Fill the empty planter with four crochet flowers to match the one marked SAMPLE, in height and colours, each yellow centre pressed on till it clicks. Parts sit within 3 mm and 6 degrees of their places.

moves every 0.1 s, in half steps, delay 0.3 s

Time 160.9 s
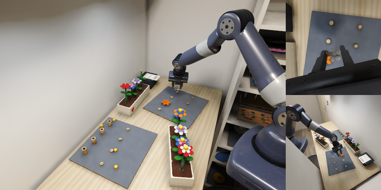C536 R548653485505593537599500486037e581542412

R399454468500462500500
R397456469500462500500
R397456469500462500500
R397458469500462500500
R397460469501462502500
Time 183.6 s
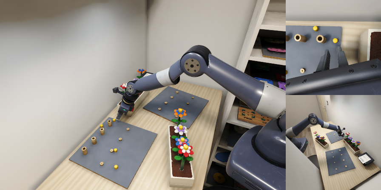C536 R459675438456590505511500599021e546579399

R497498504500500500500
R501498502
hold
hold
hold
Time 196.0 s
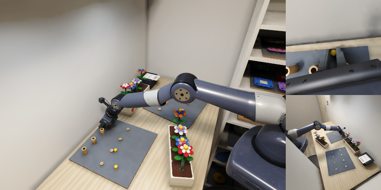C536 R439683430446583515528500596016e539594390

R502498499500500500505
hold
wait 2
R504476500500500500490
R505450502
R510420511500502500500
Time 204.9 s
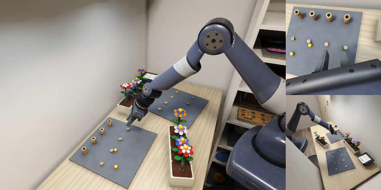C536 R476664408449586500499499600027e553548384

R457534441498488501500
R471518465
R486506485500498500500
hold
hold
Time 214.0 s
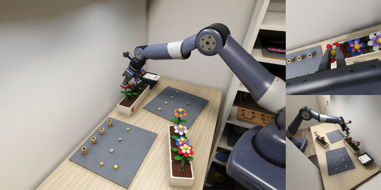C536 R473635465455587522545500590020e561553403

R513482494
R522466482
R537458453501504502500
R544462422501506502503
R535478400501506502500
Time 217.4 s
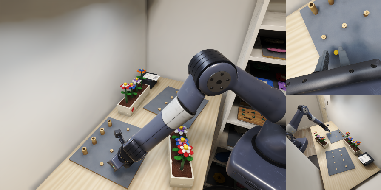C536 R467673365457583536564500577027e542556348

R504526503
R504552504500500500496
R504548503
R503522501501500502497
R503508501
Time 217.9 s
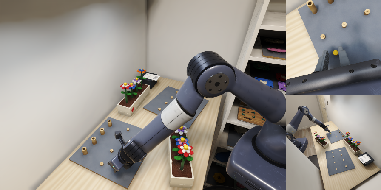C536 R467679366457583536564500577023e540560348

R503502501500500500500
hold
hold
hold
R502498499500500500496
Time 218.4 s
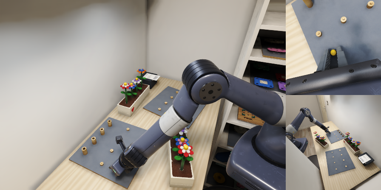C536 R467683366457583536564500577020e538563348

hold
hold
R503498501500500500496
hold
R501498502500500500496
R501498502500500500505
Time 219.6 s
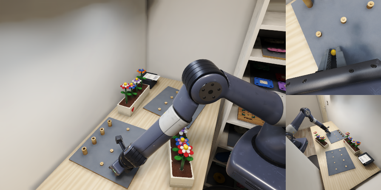C536 R467680367457583536564500577015e539561348

R525436590500504500500
R527444598500504500500
R528452600501504502500
R527454603501504502500
R527456603500504500500
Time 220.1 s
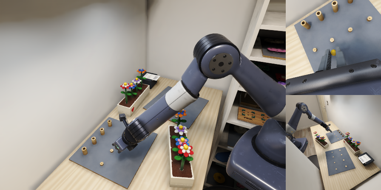C536 R472663385458583537566500575015e547546359

R529460606502504499500
R528462605502504499500
R526464606500504500500
R527464607500504500500
R528466609503504501500
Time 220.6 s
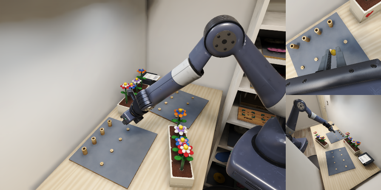C536 R479652413459583538569500573015e556539374

R528466609503506501500
R527468607
R527468607500504500500
R528470609500504500500
R527472607502504499500
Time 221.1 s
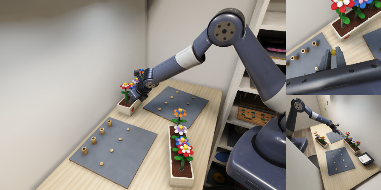C536 R485644442461583540571500570015e563538387

R527472607502504499500
R526472610500504500500
R525474608501504502500
R526476610503504501500
R523476609502504499500
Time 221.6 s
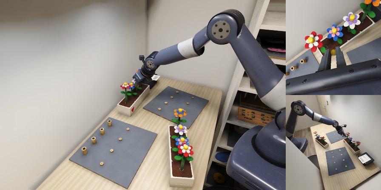C536 R492636471462583541574500568015e568542400

R521476608500504500500
R517478606500504500500
R510484596501504502500
R505490576503504501500
R501492547
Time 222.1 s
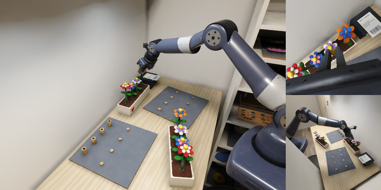C536 R497630501464583542576500565015e570555415

R500496522
R498498505
R500498500
hold
hold
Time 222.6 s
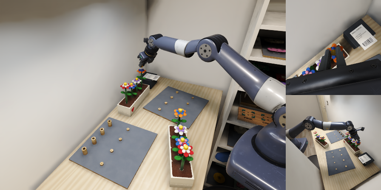C536 R497630513464583543577500564015e569568421

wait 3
R501498497
hold
hold
R502498499
hold
R502502499
R502510499
R502516499
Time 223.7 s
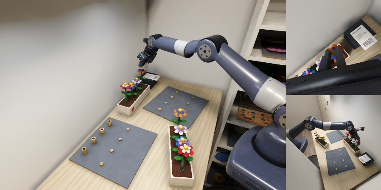C536 R497629512464583543577500564015e569568421

R502516499
R502514499
R504514498
R504510498
hold
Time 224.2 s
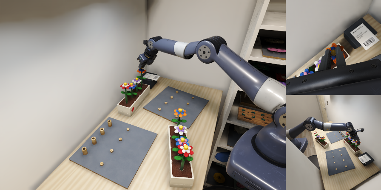C536 R497633513464583543577500564015e569569421

hold
R502508499
R502514499
R502518499
R503522496497500499500
R503522496
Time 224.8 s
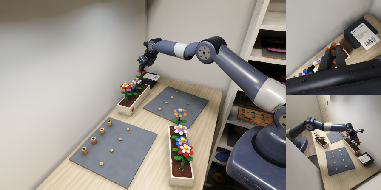C536 R497635513464582544577500564015e569569421

hold
R504512498
R504504496
R504498498
R504492498
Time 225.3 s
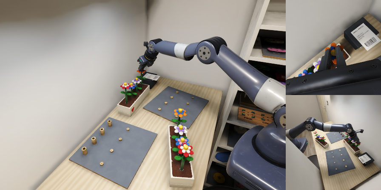C536 R497635513463582544577500564015e569570421

R502490499
hold
hold
hold
R504502498
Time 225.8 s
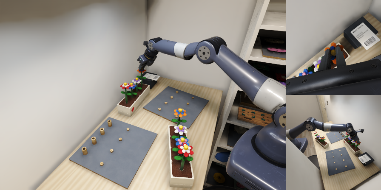C536 R497634513464583543577500564015e569570421

R504506498500500500510
R502504499500500500509
hold
hold
R503496496
R510490488
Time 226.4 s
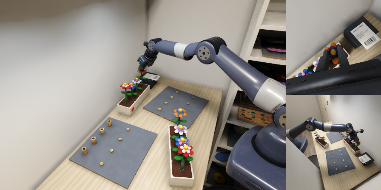C536 R497635513464583543577500564024e569570421

R519480479
R537464457
R556454434500500500536
R566448422
R563454426
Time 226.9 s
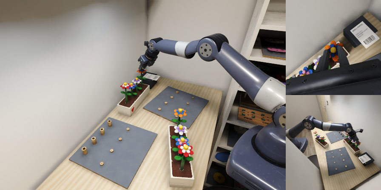C536 R499632510464583543577500564024e572559418

R546468445
R528480466
R513490485
R506492495
hold
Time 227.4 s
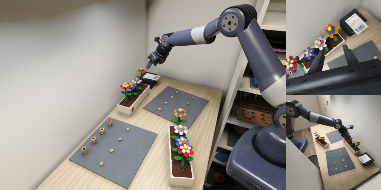C536 R513621492464583544577500564059e581536406

hold
hold
hold
hold
hold
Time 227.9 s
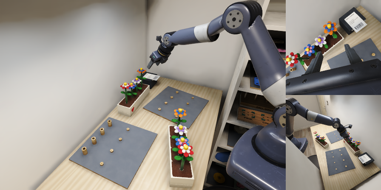C536 R514620491464583543577500564060e582535405

hold
hold
hold
hold
hold
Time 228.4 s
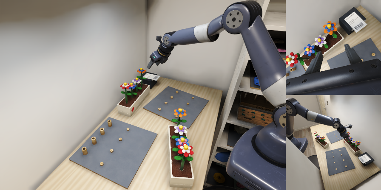C536 R514620491464583543577500564060e582535405

done
